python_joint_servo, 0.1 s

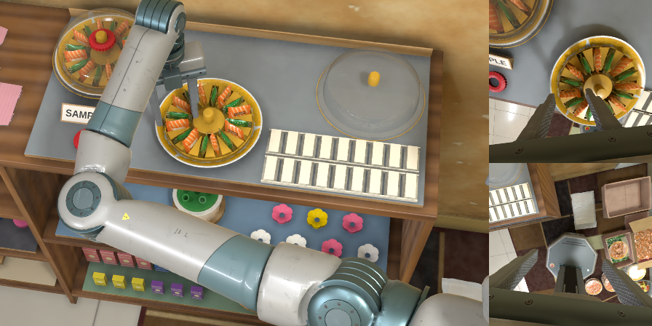R joints 114 5 -68 111 -59 103 -66, 356 65 1145, 0 0 -100, 0 -100 0, 128. L joints -40 79 56 94 85 -110 39, 357 717 912, -6 -6 -100, 69 -73 0, 60. Torso joints 611. Base. Camera -352 167 2213, 44 25 -86, 47 -88 -1
right.servo_j([1.982, 0.088, -1.179, 1.930, -1.025, 1.790, -1.156])
right.gripper.move(0.128)
left.servo_j([-0.690, 1.383, 0.985, 1.634, 1.492, -1.926, 0.674])
left.gripper.move(0.060)
torso.move(0.611)
base.move(0.000, 0.000, 0.000)

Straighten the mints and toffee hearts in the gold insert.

left.servo_j([-0.658, 1.329, 1.034, 1.737, 1.459, -1.971, 0.950])
left.gripper.move(0.061)
